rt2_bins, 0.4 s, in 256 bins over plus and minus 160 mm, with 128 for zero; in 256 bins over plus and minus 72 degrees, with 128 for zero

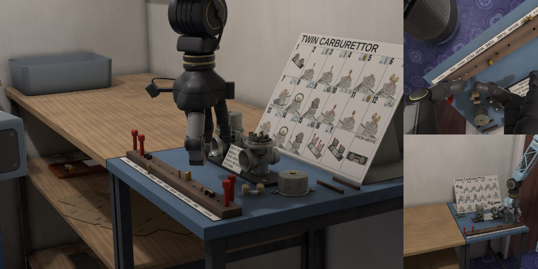R 583 27 875, 1 0 -100, 75 66 1, 16, tips 0 -24 157, 30 123 159, 0 15 159, -30 124 158. Base. Camera -172 -953 1232, 59 77 -24, 79 -62 -3

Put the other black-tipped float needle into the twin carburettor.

0 123 125 109 128 129 125 232 128 130 128 128 127 129 128 128 128 128 128 127 128 128 128
